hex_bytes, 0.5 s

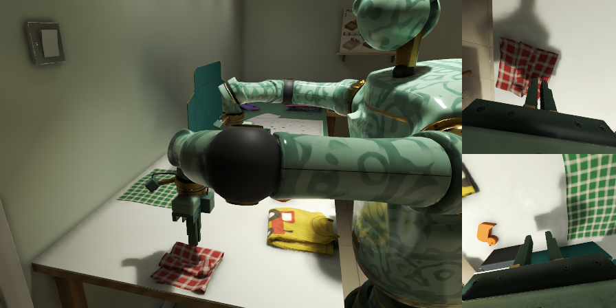R 5 376 910, 0 100 1, -97 0 25, 26. L -84 434 586, 0 100 -3, 26 3 96, 7. Base. Camera 1266, 0 37 93, 100 0 0

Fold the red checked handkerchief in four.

800800800800800800C267FD82187C80B7FC7FEEC9800800800
